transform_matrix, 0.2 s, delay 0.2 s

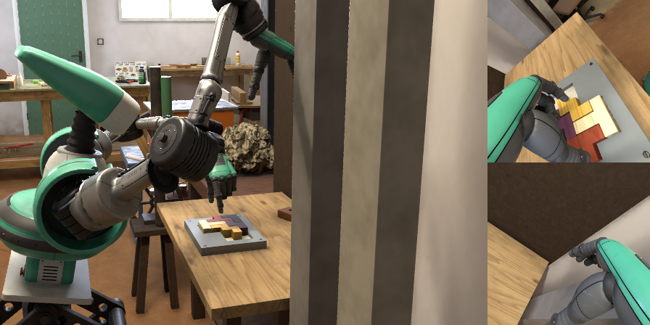R 478 -244 435, 0 0 -100, 100 0 0, 96, tips 15 -12 123, 21 106 124, 4 106 125, -13 107 122, -28 104 102. L 427 106 90, 0 0 -100, -4 100 0, 55, tips 15 1 125, 15 -94 125, 6 -43 74, -10 -40 66, -21 -39 60. Base. Camera 53 -1394 584, 28 93 -24, 96 -29 0
right matrix: -0.002 1.000 0.004 0.478 1.000 0.002 0.001 -0.244 0.001 0.004 -1.000 0.435; gripper: 0.096; thumb: 0.015 -0.012 0.123; index: 0.021 0.106 0.124; middle: 0.004 0.106 0.125; ring: -0.013 0.107 0.122; little: -0.028 0.104 0.102
left matrix: -0.999 -0.036 0.002 0.427 -0.036 0.999 0.004 0.106 -0.002 0.004 -1.000 0.090; gripper: 0.055; thumb: 0.015 0.001 0.125; index: 0.015 -0.094 0.125; middle: 0.006 -0.043 0.074; ring: -0.010 -0.040 0.066; little: -0.021 -0.039 0.060
base: 0.000 0.000 0.000

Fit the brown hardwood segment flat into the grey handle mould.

right matrix: -0.002 1.000 0.003 0.479 1.000 0.002 0.001 -0.244 0.001 0.003 -1.000 0.434
left matrix: -0.978 -0.207 0.004 0.544 -0.207 0.978 0.002 0.134 -0.005 0.001 -1.000 0.092; middle: 0.006 -0.043 0.075; ring: -0.010 -0.040 0.065
